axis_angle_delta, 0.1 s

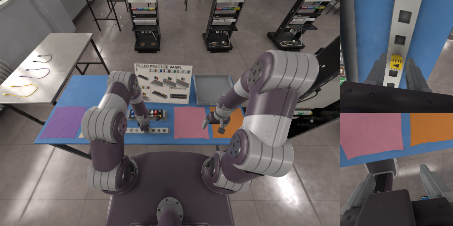R 318 -247 201, -1 0 -100, 0 -100 0, 94. L 376 159 33, 1 1 -100, -100 1 -1, 40. Base. Camera 10 -1 854, 52 0 -85, 0 -100 0

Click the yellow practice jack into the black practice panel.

right position: 0.0 0.0 0.0
left position: 0.1 0.0 0.0; rotation: -0.99 0.16 -0.01 0.5; gripper: 0.0
base: 0.0 0.0 0.0
